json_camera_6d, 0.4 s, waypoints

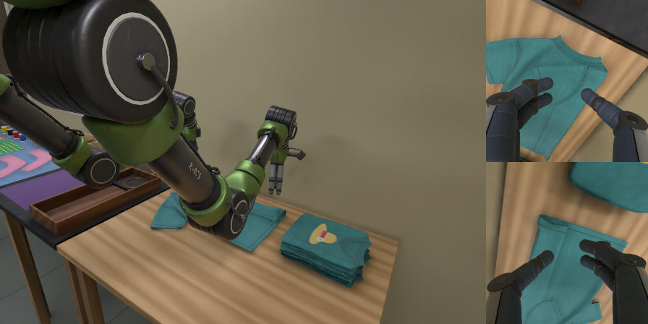R 105 81 937, -5 96 26, -14 25 -96, 33, tips 0 -26 145, 12 25 147, -12 25 147. L -204 0 1100, -5 96 28, 24 -25 94, 36, tips 0 27 145, 12 -26 146, -12 -26 147. Base. Camera 557, 3 -92 -38
{"right": {"position": [0.105, 0.081, 0.937], "rotation": [0.989, 0.081, -0.126, -0.143, 0.252, -0.957], "gripper": 0.033, "thumb": [0.000, -0.026, 0.145], "index": [0.012, 0.025, 0.147], "middle": [-0.012, 0.025, 0.147]}, "left": {"position": [-0.204, 0.000, 1.100], "rotation": [-0.969, -0.117, 0.220, 0.243, -0.255, 0.936], "gripper": 0.036, "thumb": [0.000, 0.027, 0.145], "index": [0.012, -0.026, 0.146], "middle": [-0.012, -0.026, 0.147]}, "base": [0.000, 0.000, 0.000]}

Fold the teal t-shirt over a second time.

{"right": {"position": [0.062, 0.092, 0.864], "rotation": [0.988, 0.087, -0.125, -0.148, 0.370, -0.917], "gripper": 0.033, "thumb": [0.000, -0.026, 0.145], "index": [0.012, 0.024, 0.147], "middle": [-0.012, 0.024, 0.147]}, "left": {"position": [-0.234, 0.020, 1.010], "rotation": [-0.975, -0.109, 0.192, 0.219, -0.367, 0.904], "gripper": 0.036, "thumb": [0.000, 0.027, 0.145], "index": [0.012, -0.026, 0.146], "middle": [-0.012, -0.026, 0.146]}, "base": [0.000, 0.000, 0.000]}
